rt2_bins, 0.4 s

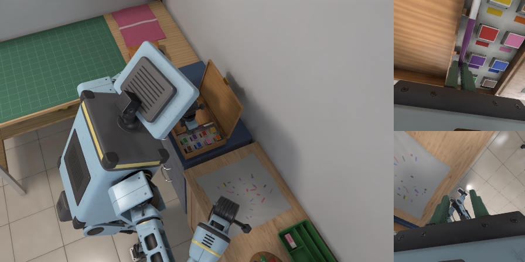R 303 -438 176, 1 0 -100, -64 -77 -1, 42. L 407 104 54, 0 0 -100, 1 -100 0, 8. Base. Camera 31 -759 1445, 25 50 -83, 91 -42 1

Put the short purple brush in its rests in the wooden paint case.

0 128 128 128 128 128 128 157 128 129 122 128 128 130 255 128 128 128
